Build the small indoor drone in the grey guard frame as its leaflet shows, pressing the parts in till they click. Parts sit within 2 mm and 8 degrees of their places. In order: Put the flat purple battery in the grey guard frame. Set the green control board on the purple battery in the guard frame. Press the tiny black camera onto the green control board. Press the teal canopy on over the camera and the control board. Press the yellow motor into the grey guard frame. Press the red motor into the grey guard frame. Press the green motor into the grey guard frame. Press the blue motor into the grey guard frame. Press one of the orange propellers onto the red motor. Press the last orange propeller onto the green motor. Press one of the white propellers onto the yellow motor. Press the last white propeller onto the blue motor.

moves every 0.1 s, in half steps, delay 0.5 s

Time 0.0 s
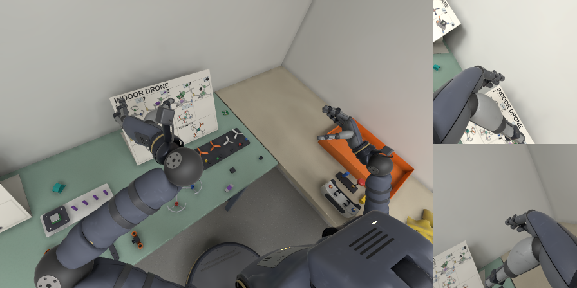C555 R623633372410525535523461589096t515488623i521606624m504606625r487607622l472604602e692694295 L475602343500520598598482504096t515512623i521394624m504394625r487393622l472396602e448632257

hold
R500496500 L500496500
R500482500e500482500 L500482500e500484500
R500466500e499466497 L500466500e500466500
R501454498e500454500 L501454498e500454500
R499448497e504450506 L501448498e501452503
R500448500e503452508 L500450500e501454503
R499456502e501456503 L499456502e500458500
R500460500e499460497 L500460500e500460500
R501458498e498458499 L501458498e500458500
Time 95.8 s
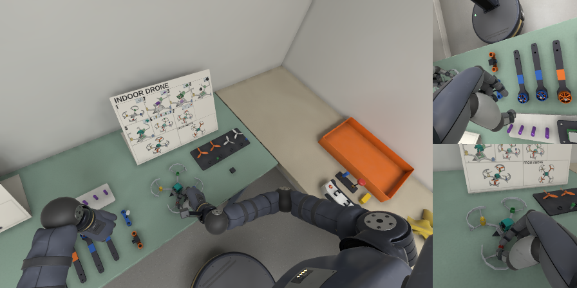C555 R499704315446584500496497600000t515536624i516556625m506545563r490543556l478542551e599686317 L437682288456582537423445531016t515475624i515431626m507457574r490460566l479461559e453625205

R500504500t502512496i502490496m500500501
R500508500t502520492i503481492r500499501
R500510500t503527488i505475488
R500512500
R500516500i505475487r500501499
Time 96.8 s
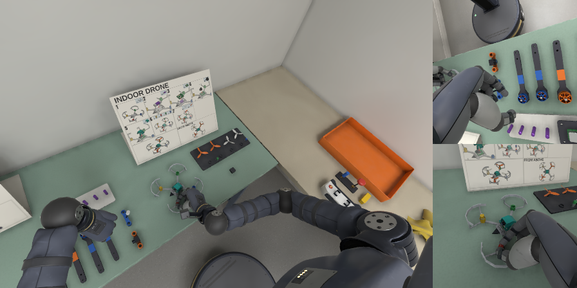C555 R499707315445584500496497600000t516537623i516556625m506545563r490542557l478542551e600687317 L437682288456582537423445531016t515475624i515431626m507457574r490460566l479461559e453625205

hold
hold
R499506502t500514495i502487495e498494506
R499494502t499500500i500499500
R499494502t500499500i500501500
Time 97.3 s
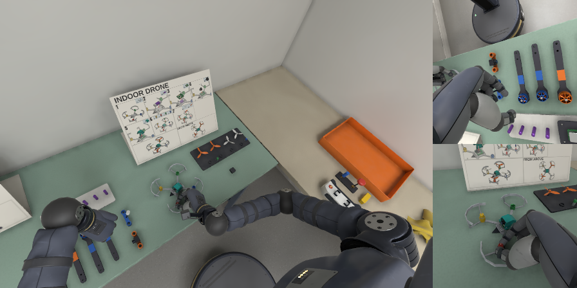C555 R499707315444583501496497600000t518537623i517555625m506545563r490543556l478542551e600687316 L438682288456582537423445531016t515475624i515431626m507457574r490460566l479461559e453625205

Rt501498500i500503500
hold
hold
hold
Rt499499500i499501500m500500501r500499501l500500501
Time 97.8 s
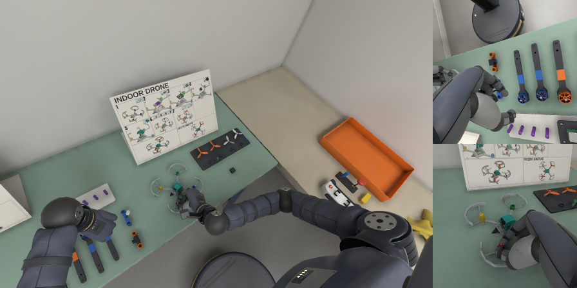C555 R499707316446584500496497600000t517536624i517557625m506545563r490543556l478542551e600686317 L437682288456582537423445531016t515475624i515431626m507457574r490460566l479461559e453625205

R498496499i499502500m500499505r500498503l501498502
R500484500
R502468501t498498500m500500504r500497503l500499502
R506452505504502498500i500501500m500501504r500498503l500499505
R512442513510506498500t498498501i499501500m500501504r500499506e486482517
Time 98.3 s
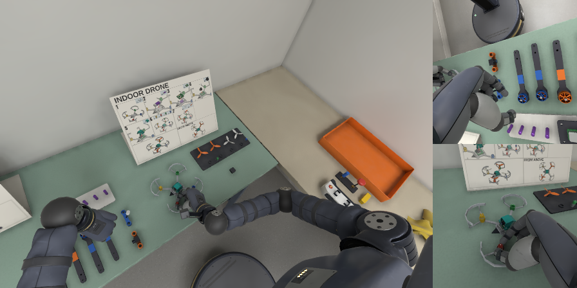C555 R499707316446584500496497600003t518534624i517559625m506545562r490543556l478542551e600686317 L437682288456582537423445531016t515475624i515431626m507457574r490460566l479461559e453625205

R528446535513508498500r500501504e502480528
R547456556513510498500m500500502r500501503e526484535
R558468571511510499500m500500502r500500502l500500502e544488538
R561478576508510499500e554488538
R561488576506510500500m500500502e562488535
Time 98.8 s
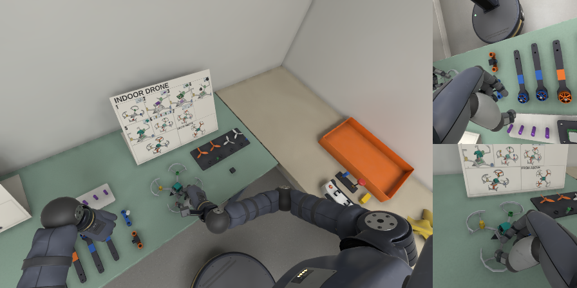C555 R499698316446584503497495600006t516532624i516561625m507544569r490540561l478539556e598685318 L437682288456582537423445531016t515475624i515431626m507457574r490460566l479461559e453625205

R561492576503508500500r500500501e571486531
R563498577500506500500l501500500e576486528
R565504578496506502500m500499501e580484523
R563508577493506502500e581482519
R558510573492504504500e576480515
